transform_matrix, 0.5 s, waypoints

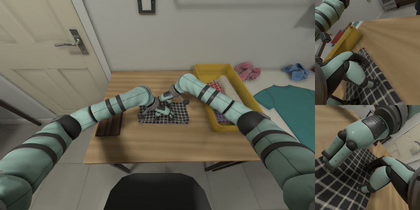R 524 -35 16, 0 1 -100, 5 100 1, 48, tips 13 9 104, 18 69 105, 3 70 106. L 444 -33 14, 0 -2 -100, 4 100 -2, 48, tips 12 -9 104, 18 -70 105, 3 -70 105. Base. Head 0 46. Camera 145 0 548, 59 0 -81, 0 -100 0
right matrix: -0.999 0.045 -0.003 0.524 0.045 0.999 0.007 -0.035 0.003 0.007 -1.000 0.016; gripper: 0.048; thumb: 0.013 0.009 0.104; index: 0.018 0.069 0.105; middle: 0.003 0.070 0.106
left matrix: -0.999 0.038 -0.002 0.444 0.038 0.999 -0.023 -0.033 0.001 -0.023 -1.000 0.014; gripper: 0.048; thumb: 0.012 -0.009 0.104; index: 0.018 -0.070 0.105; middle: 0.003 -0.070 0.105
base: 0.000 0.000 0.000
head: -0.001 0.801

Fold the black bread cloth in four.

right matrix: -0.999 0.045 -0.002 0.524 0.045 0.999 0.008 -0.034 0.003 0.007 -1.000 0.014; thumb: 0.013 0.010 0.104; middle: 0.003 0.069 0.106
left matrix: -0.999 0.038 -0.002 0.444 0.038 0.999 -0.023 -0.034 0.001 -0.023 -1.000 0.010; gripper: 0.046; thumb: 0.012 -0.011 0.104; index: 0.018 -0.068 0.105; middle: 0.003 -0.068 0.105
